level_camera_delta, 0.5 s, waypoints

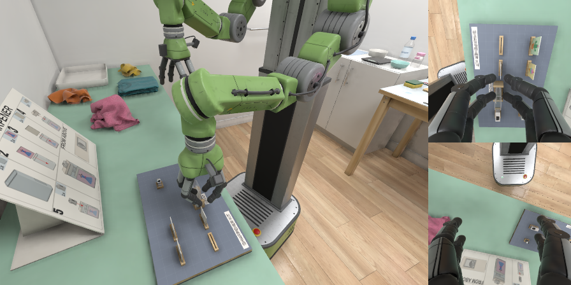R -117 269 694, 0 100 0, 69 0 -73, 126, tips 18 -74 147, 18 74 147, -18 74 147, -18 -74 147. L -25 403 341, 0 100 0, -92 0 -39, 12, tips 18 14 147, 18 -14 146, -18 -14 147, -18 14 146. Base. Camera 512, 1 59 81, 100 -1 0

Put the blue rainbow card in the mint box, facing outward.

R500500501 L503532487499499500499i500501500m500500499r500500500 B499501500
